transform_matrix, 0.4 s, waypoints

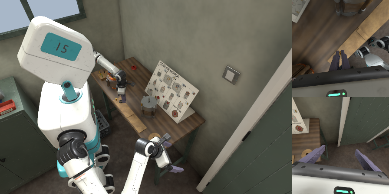R 490 -297 1021, 61 3 -79, 4 -100 0, 128. L 339 318 832, 0 0 -100, -35 -94 0, 9. Camera 243 -632 1891, 19 65 -73, 96 -28 0
right matrix: 0.793 0.045 0.608 0.490 0.037 -0.999 0.026 -0.297 0.608 0.002 -0.794 1.021; gripper: 0.128
left matrix: 0.938 -0.347 0.002 0.339 -0.347 -0.938 0.004 0.318 0.001 -0.004 -1.000 0.832; gripper: 0.009

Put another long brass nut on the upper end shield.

left matrix: 0.995 0.100 0.005 0.370 0.100 -0.995 0.004 0.286 0.005 -0.004 -1.000 0.905; gripper: 0.000
